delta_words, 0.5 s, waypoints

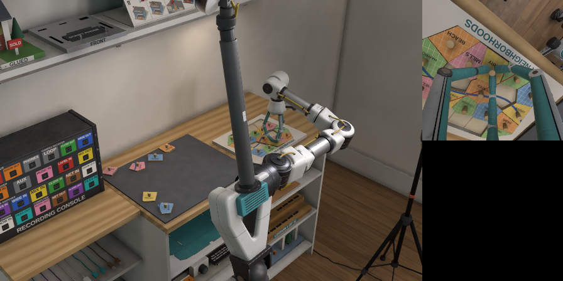R 296 1298 2083, 1 100 -7, -64 -5 -77, 8, tips 0 -11 198, 9 5 198, -9 5 198. Base. Camera 1332, 0 53 85, 100 0 0

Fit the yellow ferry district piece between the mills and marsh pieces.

R right 1 down 3 near 3 tipaway 4 close 8t500506498i492495497m508496497 B500500500
